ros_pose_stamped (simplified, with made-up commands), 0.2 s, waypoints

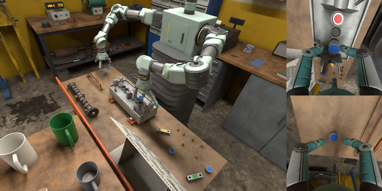R 384 -483 72, 0 0 -100, 93 -38 0, 106, tips 0 -35 147, 31 17 147, -98 56 127. L 416 77 150, 0 -1 -100, -79 -62 1, 91, tips 0 24 146, 21 -13 147, -97 -56 127. Base. Camera 885 609 780, -50 -57 -65, -77 63 5
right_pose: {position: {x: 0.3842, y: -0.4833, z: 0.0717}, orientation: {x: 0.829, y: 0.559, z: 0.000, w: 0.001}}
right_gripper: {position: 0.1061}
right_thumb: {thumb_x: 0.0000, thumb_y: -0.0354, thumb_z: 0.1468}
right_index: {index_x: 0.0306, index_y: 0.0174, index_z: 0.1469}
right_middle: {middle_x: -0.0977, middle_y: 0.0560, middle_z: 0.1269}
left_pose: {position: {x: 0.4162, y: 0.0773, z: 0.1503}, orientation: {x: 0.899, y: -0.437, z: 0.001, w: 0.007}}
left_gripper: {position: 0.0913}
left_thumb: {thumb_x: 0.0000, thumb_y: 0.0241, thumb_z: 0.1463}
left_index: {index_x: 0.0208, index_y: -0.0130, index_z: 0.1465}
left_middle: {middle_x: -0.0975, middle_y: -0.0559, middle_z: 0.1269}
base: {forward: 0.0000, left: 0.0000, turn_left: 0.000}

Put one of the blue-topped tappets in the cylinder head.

right_pose: {position: {x: 0.3832, y: -0.4834, z: 0.0599}, orientation: {x: 0.829, y: 0.559, z: 0.000, w: 0.001}}
right_gripper: {position: 0.1065}
right_thumb: {thumb_x: 0.0000, thumb_y: -0.0359, thumb_z: 0.1466}
right_index: {index_x: 0.0301, index_y: 0.0173, index_z: 0.1470}
right_middle: {middle_x: -0.0979, middle_y: 0.0561, middle_z: 0.1267}
left_pose: {position: {x: 0.4162, y: 0.0773, z: 0.1441}, orientation: {x: 0.899, y: -0.437, z: -0.003, w: 0.008}}
left_gripper: {position: 0.0767}
left_thumb: {thumb_x: 0.0000, thumb_y: 0.0205, thumb_z: 0.1449}
left_index: {index_x: 0.0166, index_y: -0.0085, index_z: 0.1447}
left_middle: {middle_x: -0.0978, middle_y: -0.0560, middle_z: 0.1267}
base: {forward: 0.0001, left: 0.0000, turn_left: 0.000}
